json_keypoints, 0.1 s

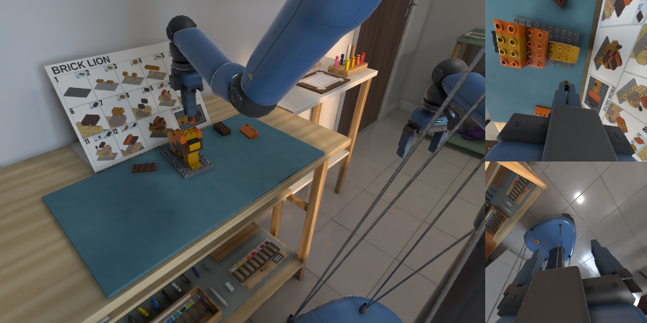R 246 -251 60, 0 0 -100, -21 -98 0, 94. L 606 310 125, 0 0 -100, 97 23 0, 8. Camera -216 516 539, 74 -34 -58, -41 -91 2
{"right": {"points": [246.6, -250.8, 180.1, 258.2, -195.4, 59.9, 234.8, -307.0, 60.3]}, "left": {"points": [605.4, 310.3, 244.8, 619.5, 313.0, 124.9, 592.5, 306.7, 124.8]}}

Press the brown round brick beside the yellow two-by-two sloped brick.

{"right": {"points": [246.6, -250.6, 180.1, 258.2, -195.4, 59.9, 234.7, -306.9, 60.4]}, "left": {"points": [592.6, 349.4, 245.5, 602.3, 351.9, 125.5, 582.5, 347.4, 125.5]}}
